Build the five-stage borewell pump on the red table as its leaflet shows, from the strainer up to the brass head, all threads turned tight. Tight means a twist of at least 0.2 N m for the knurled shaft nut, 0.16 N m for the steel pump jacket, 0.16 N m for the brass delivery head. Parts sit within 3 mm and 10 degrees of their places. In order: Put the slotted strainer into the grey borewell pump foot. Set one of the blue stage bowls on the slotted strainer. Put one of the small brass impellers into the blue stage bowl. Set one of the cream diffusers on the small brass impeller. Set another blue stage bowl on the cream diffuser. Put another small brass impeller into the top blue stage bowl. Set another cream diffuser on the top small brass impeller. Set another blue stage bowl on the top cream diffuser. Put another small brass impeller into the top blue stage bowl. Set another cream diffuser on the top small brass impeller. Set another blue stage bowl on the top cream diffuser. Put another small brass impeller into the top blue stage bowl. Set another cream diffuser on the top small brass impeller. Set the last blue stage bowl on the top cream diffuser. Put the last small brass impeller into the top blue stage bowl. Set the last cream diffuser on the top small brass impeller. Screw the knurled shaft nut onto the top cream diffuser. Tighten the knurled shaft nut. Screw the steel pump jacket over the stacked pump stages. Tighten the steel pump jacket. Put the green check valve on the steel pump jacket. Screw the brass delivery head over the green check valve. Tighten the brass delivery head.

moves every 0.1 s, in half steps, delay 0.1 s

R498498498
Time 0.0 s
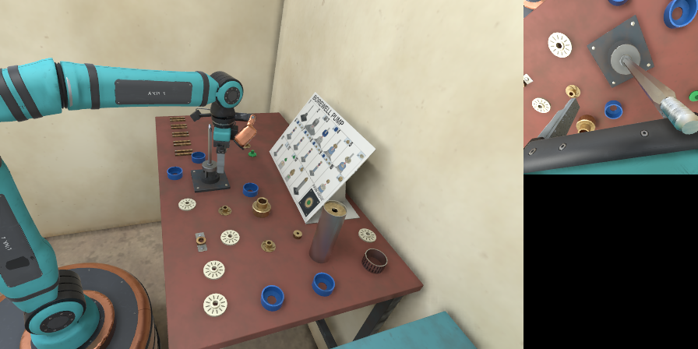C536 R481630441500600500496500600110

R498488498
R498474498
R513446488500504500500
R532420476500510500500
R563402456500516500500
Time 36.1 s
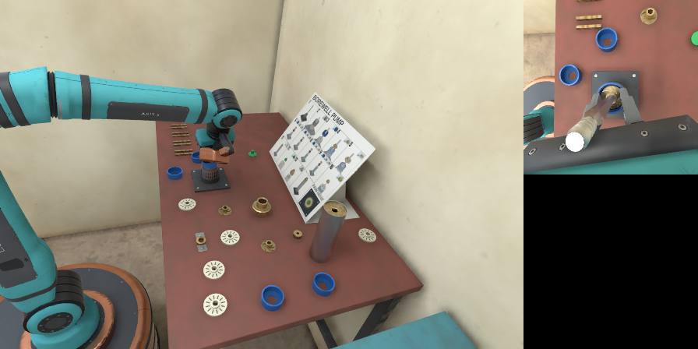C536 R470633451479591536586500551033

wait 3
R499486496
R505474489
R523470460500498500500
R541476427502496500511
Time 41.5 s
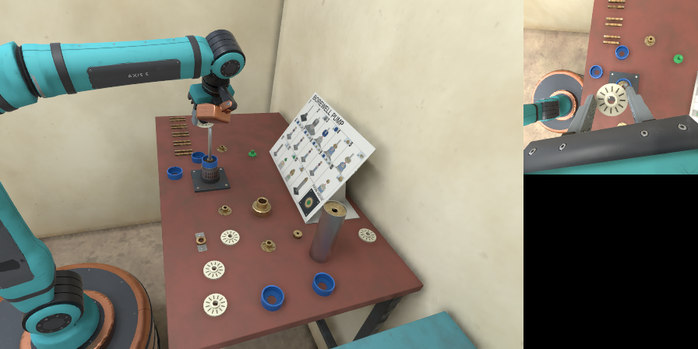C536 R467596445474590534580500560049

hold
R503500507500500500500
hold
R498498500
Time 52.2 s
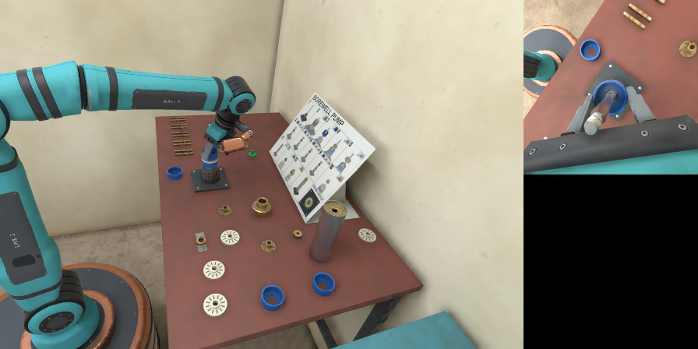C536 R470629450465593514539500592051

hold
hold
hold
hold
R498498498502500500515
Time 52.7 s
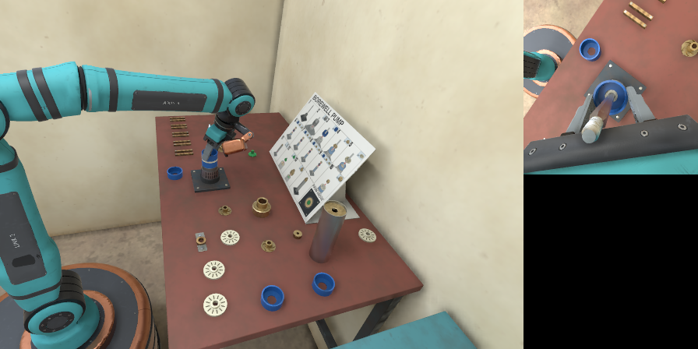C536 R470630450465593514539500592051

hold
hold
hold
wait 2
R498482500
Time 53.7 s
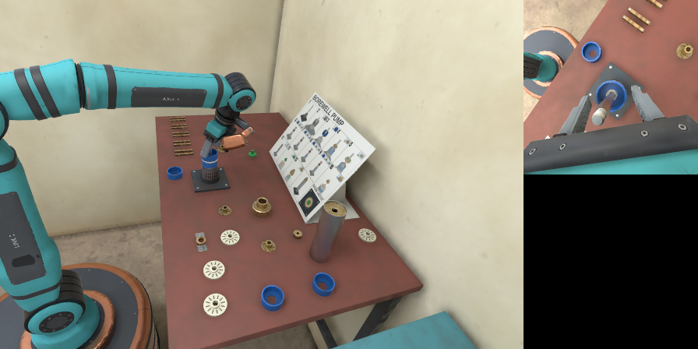C536 R470624450465593515539500592066

R448378558500500502500
R436408596
R434448625501500504489
R451496647
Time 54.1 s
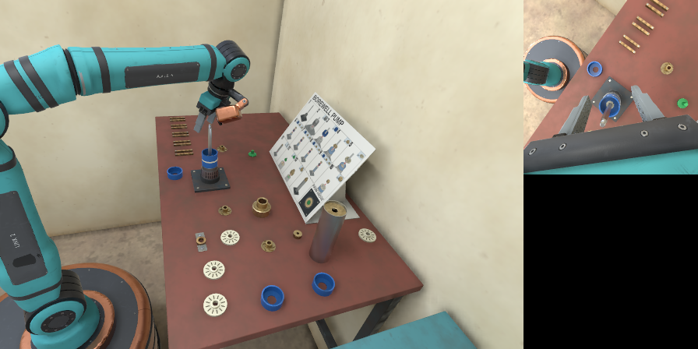C536 R463607459465593514539500592063

R472534654503500505490
R502566648503500505500
R529588639503500505496
R551604624
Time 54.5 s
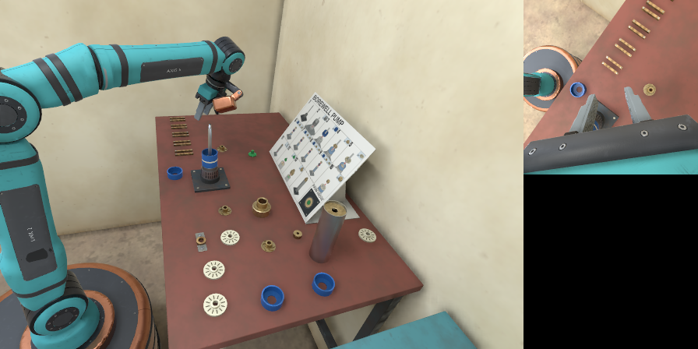C536 R459612482463592515539501592041

R566614609503500503500
R571622587
R569622568503500503500
R552604544
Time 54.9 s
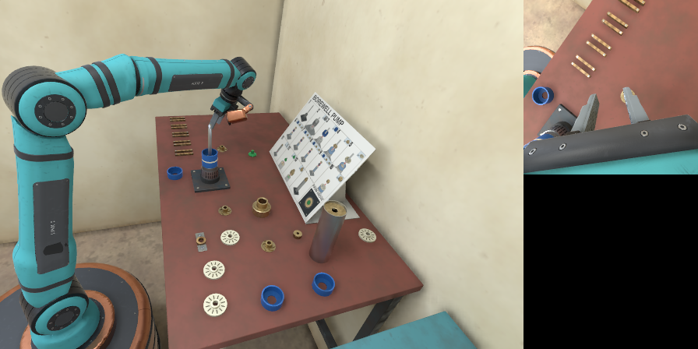C536 R468629499462591516538500592041

R531580525
R514548509
hold
hold
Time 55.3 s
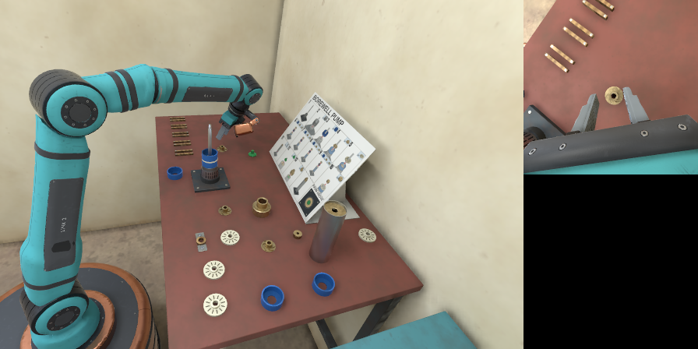C536 R474642504461591516538500592041

hold
hold
hold
R498510500
R498526500
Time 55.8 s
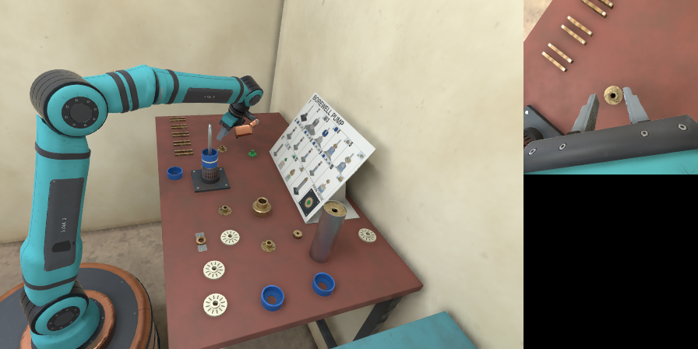C536 R474642504461591516538500592041

R496546499
R497556497
R497552497
R498538498
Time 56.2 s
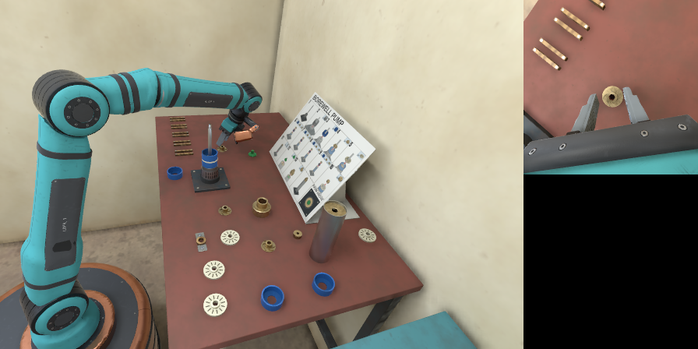C536 R474648504461591516538500592041

R498520498
R498508498
hold
hold
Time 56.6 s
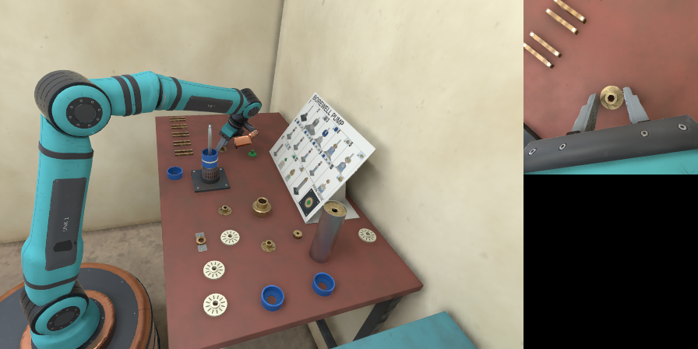C536 R474654504461591516538500592041

R498498498500500500472
hold
hold
hold
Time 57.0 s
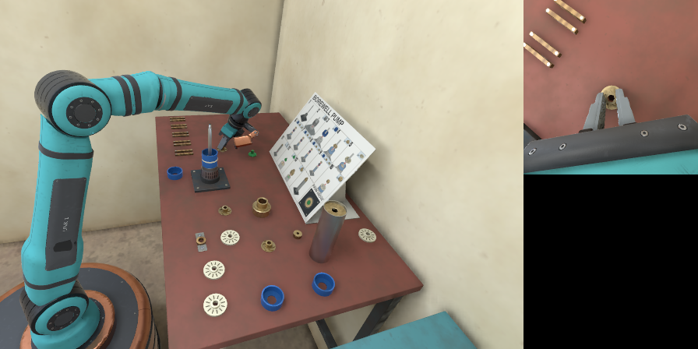C536 R474654504461591516538500592018

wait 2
R498480500
R498460498500502500500
R498420491500508500500
R496386481500512500500
R494358462500518500500
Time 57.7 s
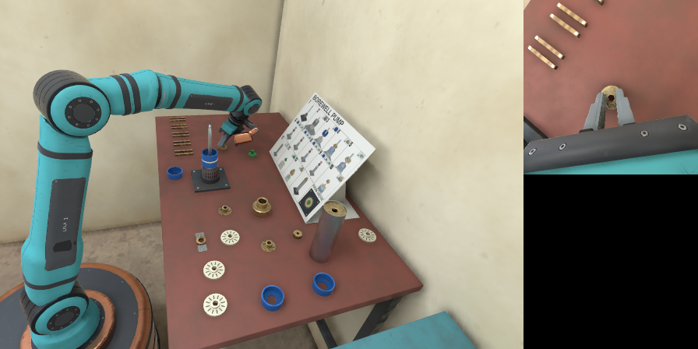C536 R474649504461591517539500592017

R492344443500524500500
R491342420500528500500
R488348403500530500500
R488358387500532500500
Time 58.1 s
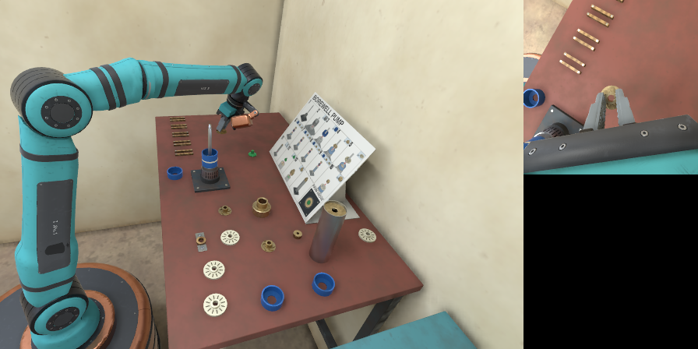C536 R473627497463591521550500587017

R486370376500534500500
R485382364500532500500
R483394355500530500500
R482412351500528500500
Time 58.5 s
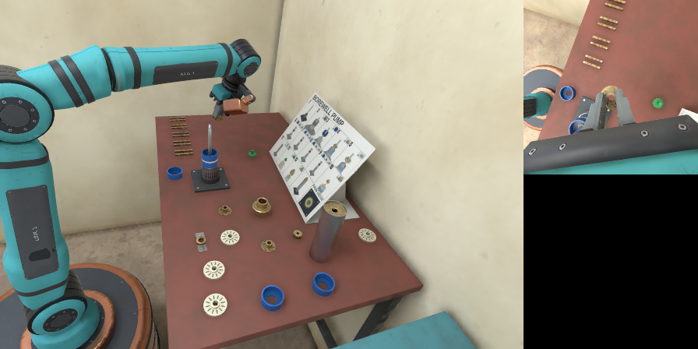C536 R472606479468591528564500576017

R483432353498524500500
R485464380498518500500
R488490413
R494506452
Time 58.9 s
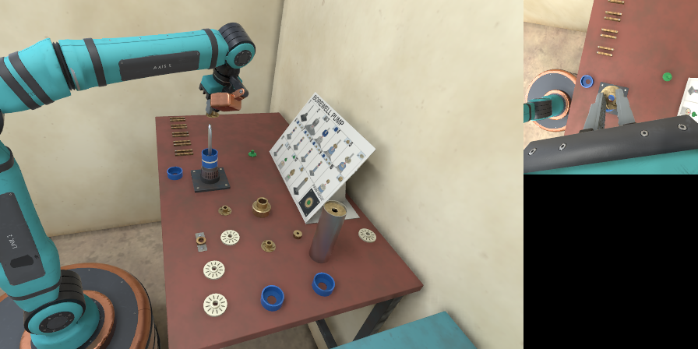C536 R470594457472591532574499567017

R497506477
hold
hold
hold
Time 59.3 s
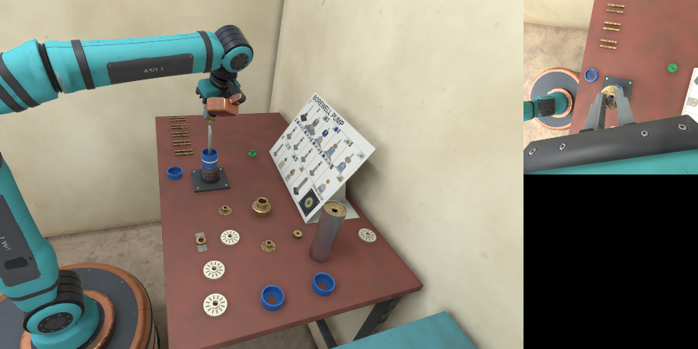C536 R470595451472591532576500565017

R497508497500502500500
R496518499
R496526499
R496528499500502500500
R498528498
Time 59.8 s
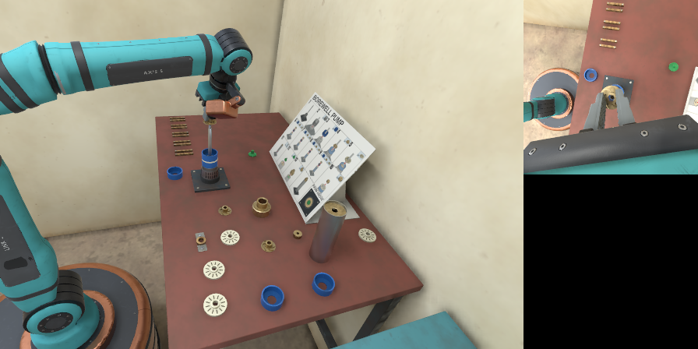C536 R469598451473591532576500565017

R498528498
R498530498
R498534498
R498548498
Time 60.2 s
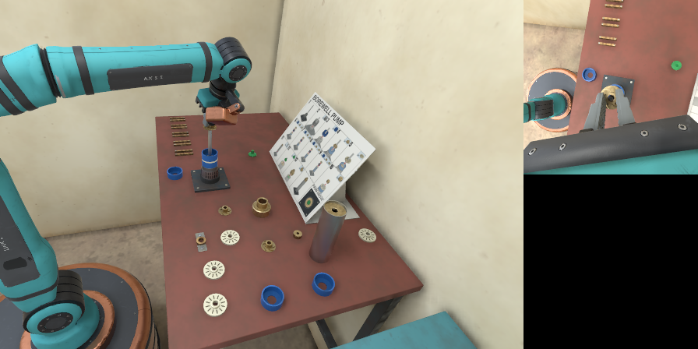C536 R469603451473591532577500564017

R498560498
R498574498
R498578500
R496576499
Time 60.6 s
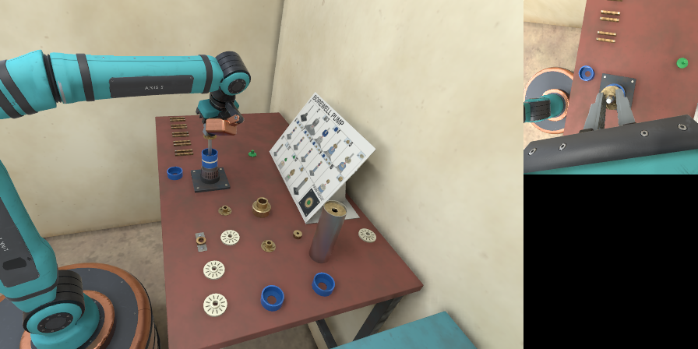C536 R469611451473591532577500564017

R496570499
R497556497
R498540500
R498524500
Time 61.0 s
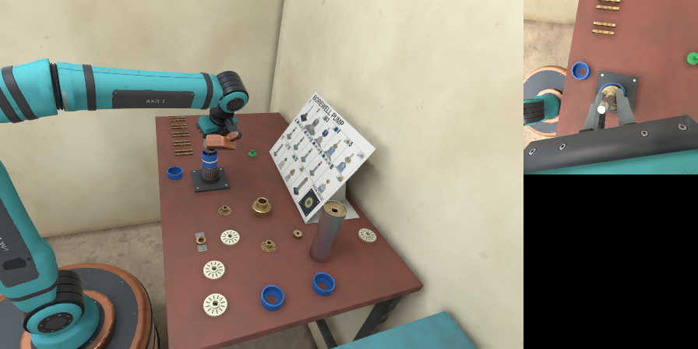C536 R469623451473591532577500564017

hold
hold
hold
hold
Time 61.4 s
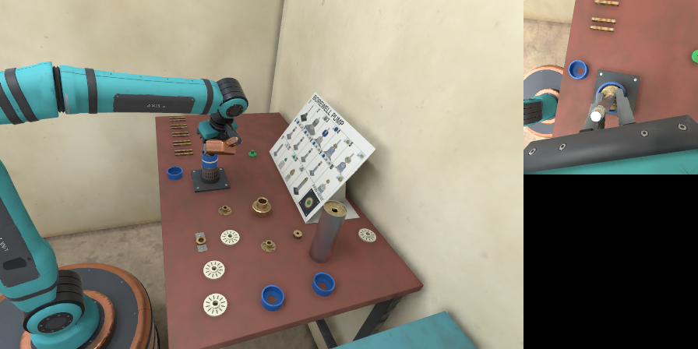C536 R469626451473591532577500564017

R498498500502500500515
hold
hold
hold
hold
